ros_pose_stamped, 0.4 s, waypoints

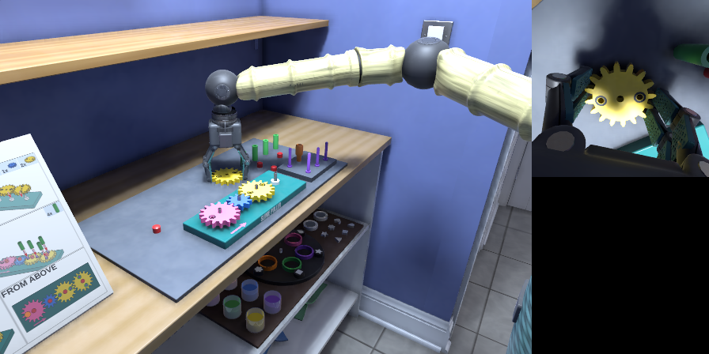R 895 -185 26, 0 0 -100, -68 -73 0, 81. Base. Camera 215 474 491, 57 -69 -45, -77 -64 0
pose: {position: {x: 0.8945, y: -0.1847, z: 0.0259}, orientation: {x: -0.930, y: 0.367, z: -0.001, w: 0.000}}
gripper: {position: 0.0814}
base: {forward: 0.0000, left: 0.0000, turn_left: 0.000}

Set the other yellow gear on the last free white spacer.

pose: {position: {x: 0.8870, y: -0.1861, z: 0.0415}, orientation: {x: -0.923, y: 0.385, z: -0.001, w: 0.001}}
gripper: {position: 0.0716}
